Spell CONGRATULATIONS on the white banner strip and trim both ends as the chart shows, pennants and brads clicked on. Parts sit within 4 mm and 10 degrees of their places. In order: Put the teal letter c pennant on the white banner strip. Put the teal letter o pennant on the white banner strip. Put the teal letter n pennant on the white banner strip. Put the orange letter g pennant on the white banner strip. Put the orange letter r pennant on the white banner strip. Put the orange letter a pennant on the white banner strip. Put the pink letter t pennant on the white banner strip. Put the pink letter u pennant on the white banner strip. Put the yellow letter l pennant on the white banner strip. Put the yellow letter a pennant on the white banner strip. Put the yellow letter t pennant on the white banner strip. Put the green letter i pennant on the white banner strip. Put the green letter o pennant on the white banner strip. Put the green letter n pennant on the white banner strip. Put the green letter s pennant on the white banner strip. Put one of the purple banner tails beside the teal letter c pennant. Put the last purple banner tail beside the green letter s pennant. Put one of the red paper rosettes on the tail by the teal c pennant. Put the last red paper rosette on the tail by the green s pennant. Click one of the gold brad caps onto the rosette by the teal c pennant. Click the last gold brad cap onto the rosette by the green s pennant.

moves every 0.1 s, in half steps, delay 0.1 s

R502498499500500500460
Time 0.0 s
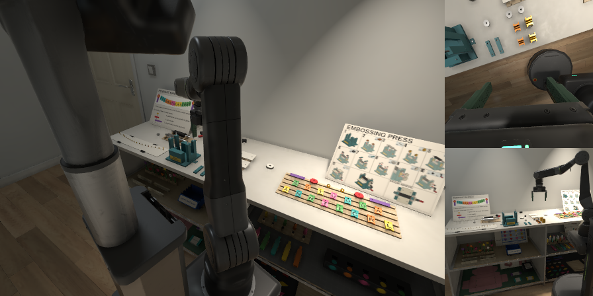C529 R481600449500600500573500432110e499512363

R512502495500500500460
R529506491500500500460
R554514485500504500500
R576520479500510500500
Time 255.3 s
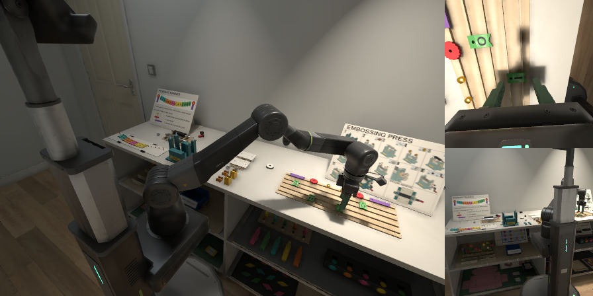C529 R627651412500600500453500412057e539561412

R500534506
R500538506
R499530502
R498518499
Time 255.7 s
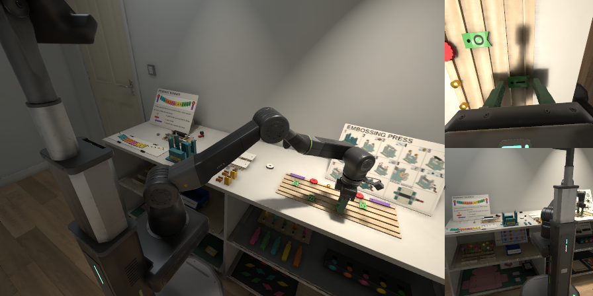C529 R627657413500600500454500411057e540564413

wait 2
R496496499500500500460
R496498499500500500460
R498498499500500500460
hold
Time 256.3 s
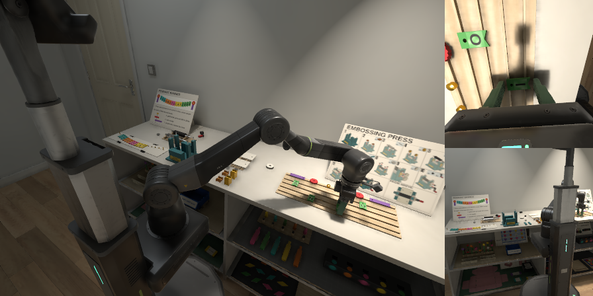C529 R627659413500600500454500411057e541565413

hold
R498498499501500498460
R498494499501500498490
R496482499500500500490
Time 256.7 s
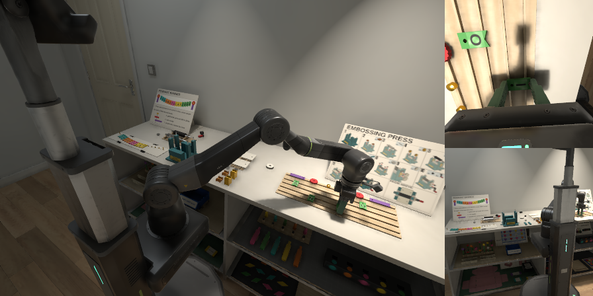C529 R627659413500600500454500411045e541565413

R496470499500500500490
R498464499
R498466499
R498478499
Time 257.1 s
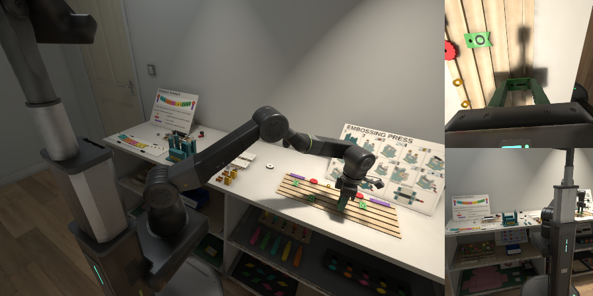C529 R627654413500600500454500411045e540563412

hold
hold
hold
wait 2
R483494510
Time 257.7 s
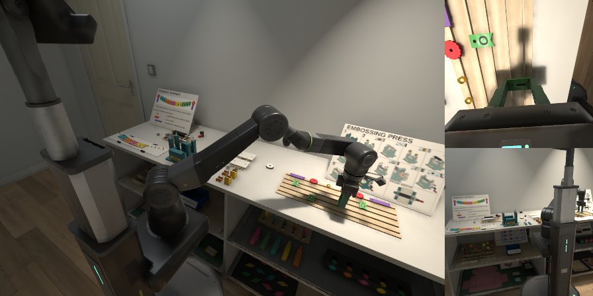C529 R627652413500600500454500411045e539562412

R465492524
R441486542
R425484554
R415480562
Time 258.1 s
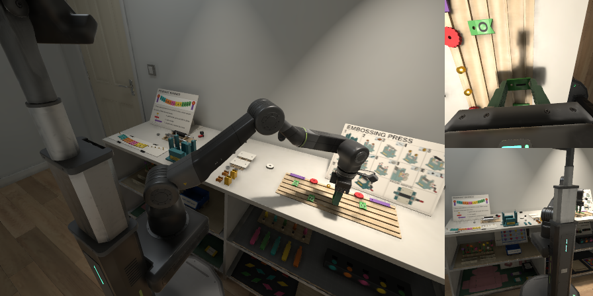C529 R620651418500600500454500411045e534556415

R412482565499500502500
R411482567
R411482567
R410480565
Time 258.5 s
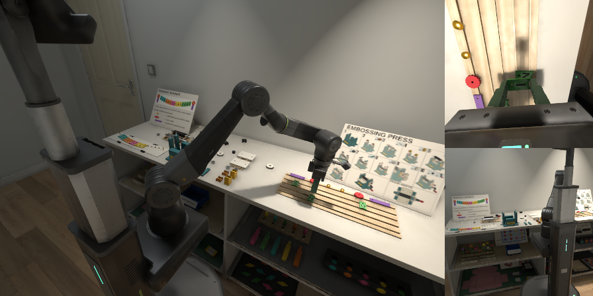C529 R602647432500600499454500411045e521543421

R410480565
R410482565
R410482567502502501500
R411482567
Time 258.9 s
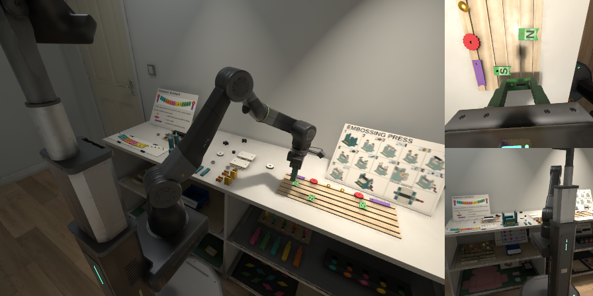C529 R583643447500600499454499411045e508533426

R412482565
R412482565
R410480567
R410482567
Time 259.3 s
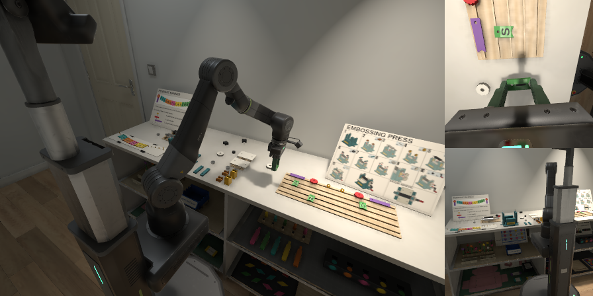C529 R564640461500600500453500412045e495527430

R410482565
R410482565499502502500
R410482565
R412482565
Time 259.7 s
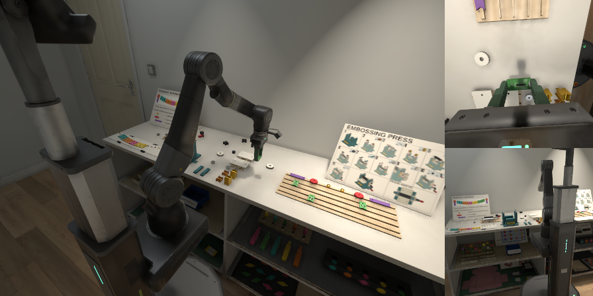C529 R544636476500600500452500412045e483523433

R412482565
R412482565
R412482565
R412482565502502501500
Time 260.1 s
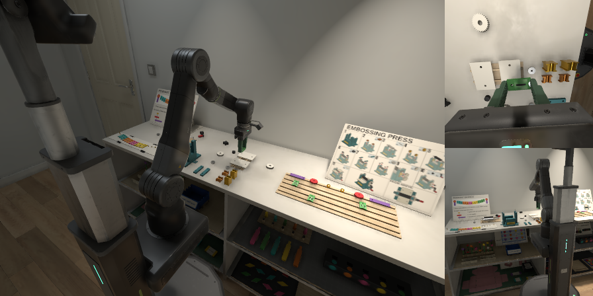C529 R525632491500600499452499412045e473521436

R412482565
R412482565
R412484565
R412484565
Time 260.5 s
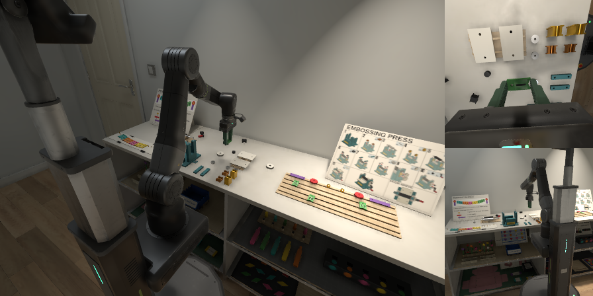C529 R506629506500600500451500413045e464520439

R411484563
R411482561
R411482563
R409484560499502502500
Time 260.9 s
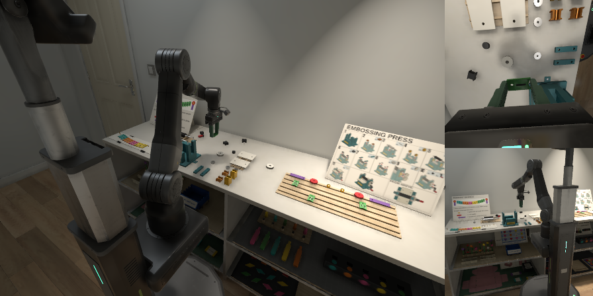C529 R486625520500600500451500413045e456522445

R410484559
R410484559
R408486558502500501500
R404486555
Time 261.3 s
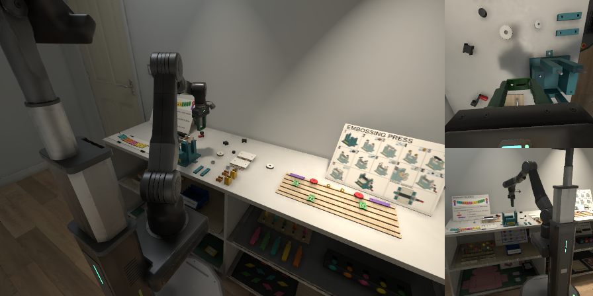C529 R466622534500600499451499413045e449526451

R404484551
R404486542
R404488532
R416494521
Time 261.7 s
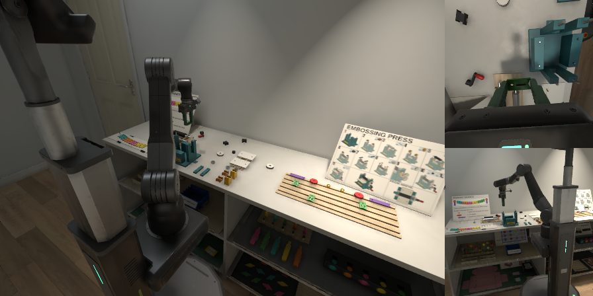C529 R445619546500600499451500413045e440530458

R428500512
R429518504
R421536500500502500500
R412550497
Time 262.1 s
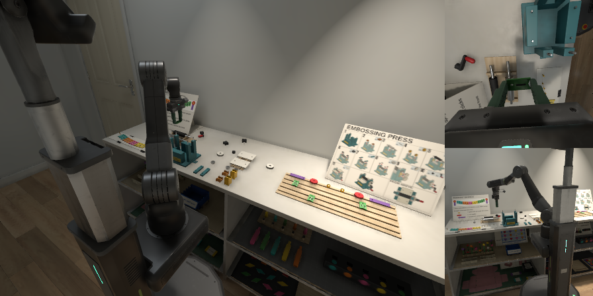C529 R427620549500600500451500413045e432534461

R409556492
R409560486
R409560484
R410560480
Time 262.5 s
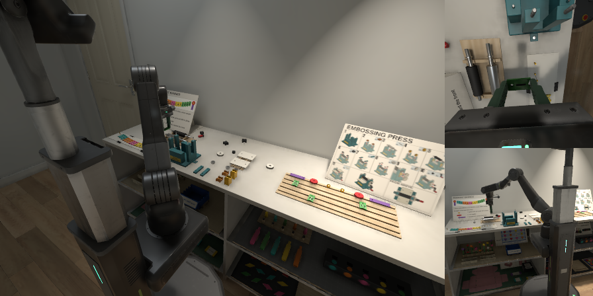C529 R407633548501600499450500414045e422539464

R413558479
R415556477
R421552477
R439542481
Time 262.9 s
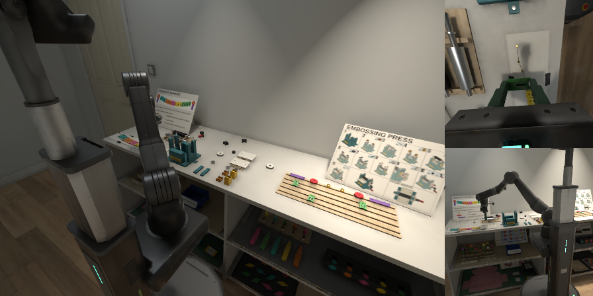C529 R388646544501600499450500414045e411544465

R460528487
R481512493
hold
R501498498
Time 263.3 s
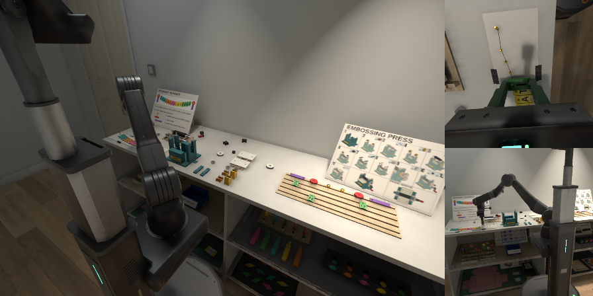C529 R378653541500600500450500414045e405548465

hold
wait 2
R503498497
R505498495
hold
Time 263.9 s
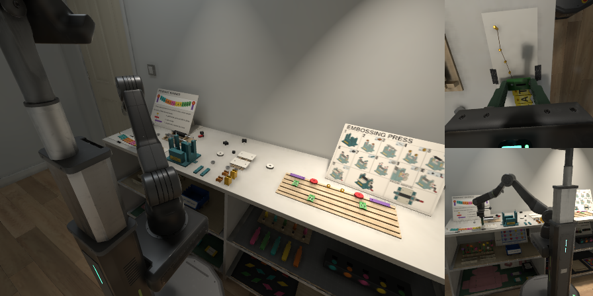C529 R378653541500600500450500413045e405548465

hold
hold
R493506502
R486514507502500501500
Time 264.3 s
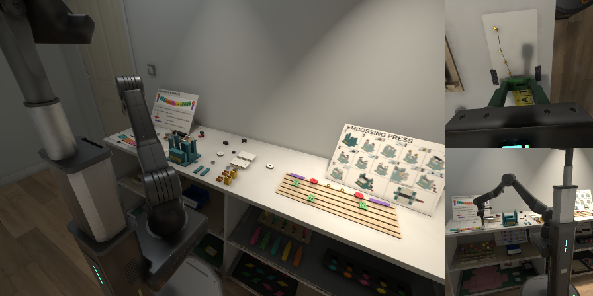C529 R378653541500600500450500414045e405548465

R488520507
R492520506
R498518501
R499518498
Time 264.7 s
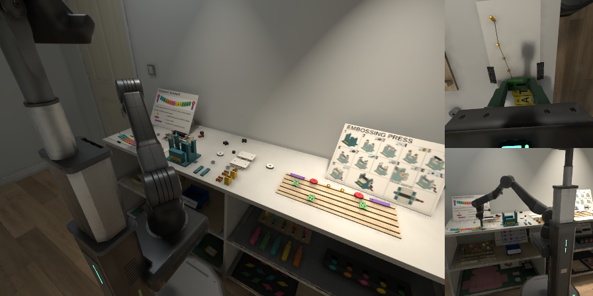C529 R376658543500600500450500413045e403551467

R501518498
R501522498
R501524498
R501522498
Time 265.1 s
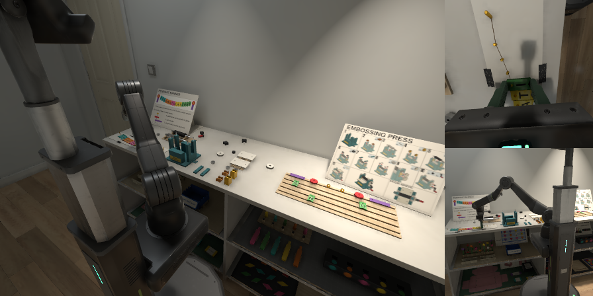C529 R376662543500600501450501414045e402553469

R501512498
R501502498
R501496498499500502500
hold
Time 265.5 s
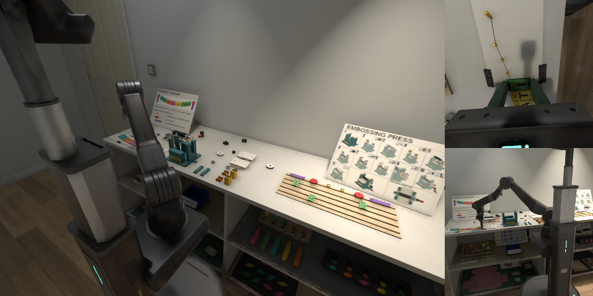C529 R376662543500600500450500414045e402553469

R501494498
hold
hold
R501496498
R501498498500500500512
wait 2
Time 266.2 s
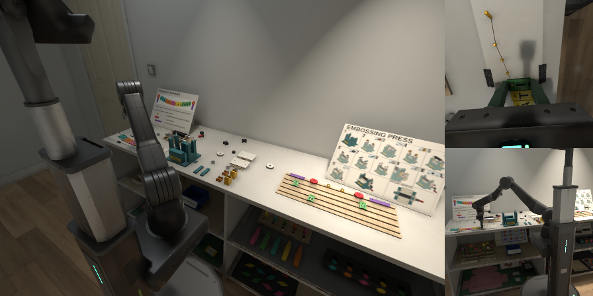C529 R376662543500600499450499414045e402553469

R501500498
R501498498
R502480499
R505460497
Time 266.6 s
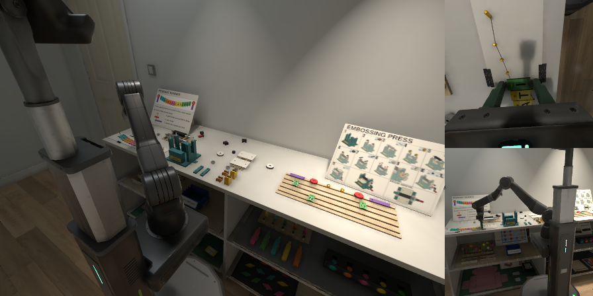C529 R376661543500600500450499414057e402553469

R517452490
R531450484
R552442477
R566434470
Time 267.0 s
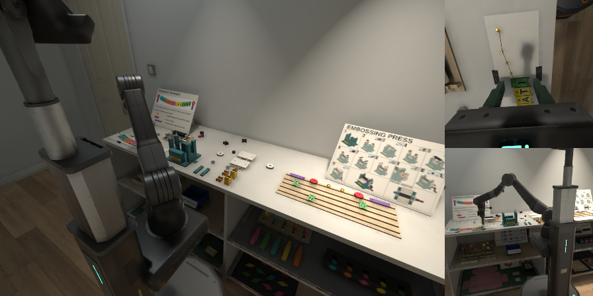C529 R381651541500600500450500414057e406547465

R576428464
R578426463
R578426463
R580428464
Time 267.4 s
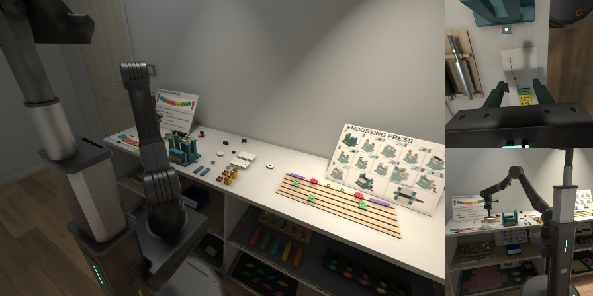C529 R397635533499600500450500414057e417534456

R585434463
R589442460
R594454457
R597466456500498500500
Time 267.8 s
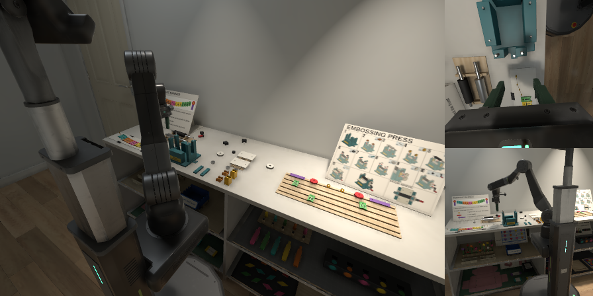C529 R416622525499600500450500414057e428523444

R601482455
R604492453
R604498453
R604498453
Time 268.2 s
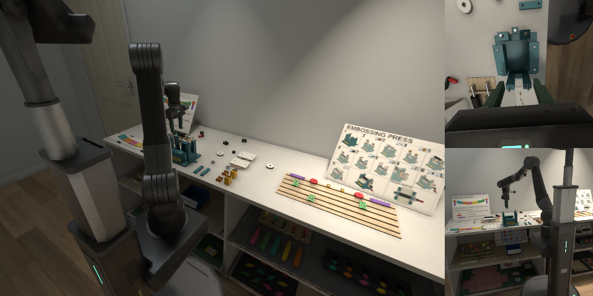C529 R438619516499600500451500413057e439517434

R604500453
R604500453
R604504453501498498500
R604506453
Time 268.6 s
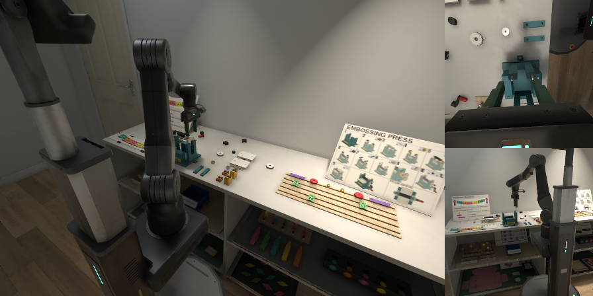C529 R461619506499600500451500413057e446514427

R604510453
R601514455
R601518455
R603520455
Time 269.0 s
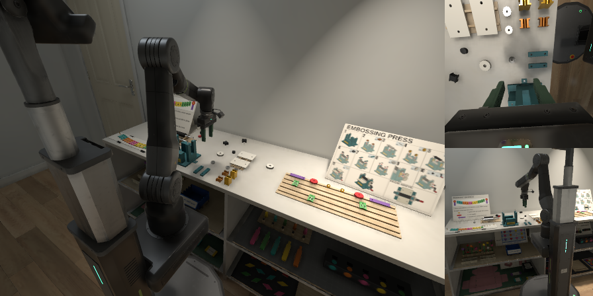C529 R483622496499600501451500413057e453513423

R603520455
R601520455499498498500
R601520455
R601520457
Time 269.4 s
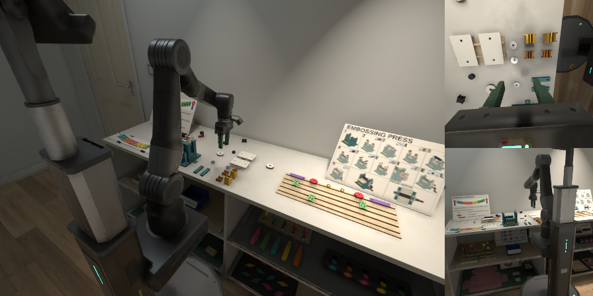C529 R505626486499600500452500412057e460514424

R603522457
R603522455
R603522455
R601520457
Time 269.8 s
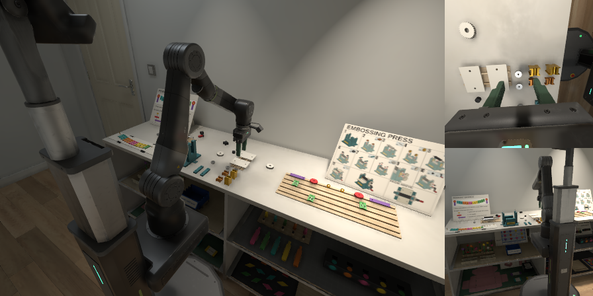C529 R528631476499600500452500412057e470517427

R601520457501498498500
R601520455
R601520455
R601520455
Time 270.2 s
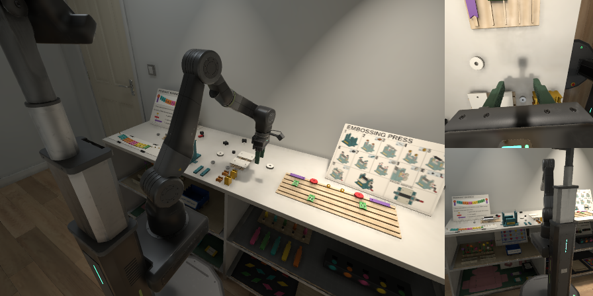C529 R550636466499600501453500412057e484521429

R601520457
R601520457
R599520454
R599520454
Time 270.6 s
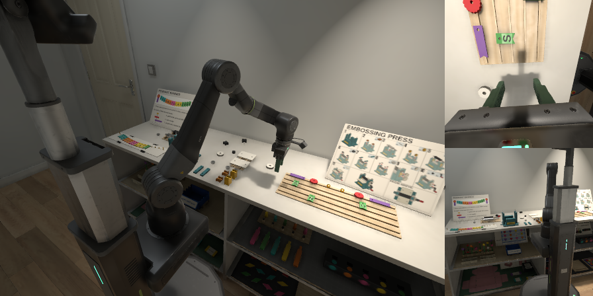C529 R572640457499600501453500412057e499529429

R599520456
R599520456
R599520454
R599518454
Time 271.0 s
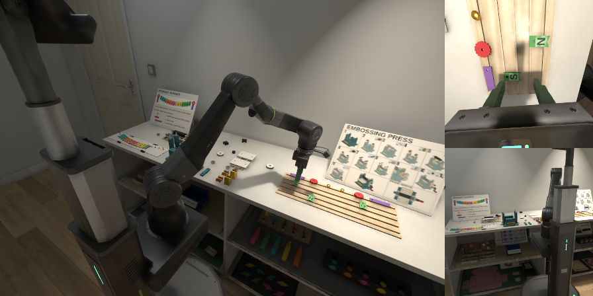C529 R595645447499600501453500412057e515539428

R597518456
R596520458
R594520457
R588518459
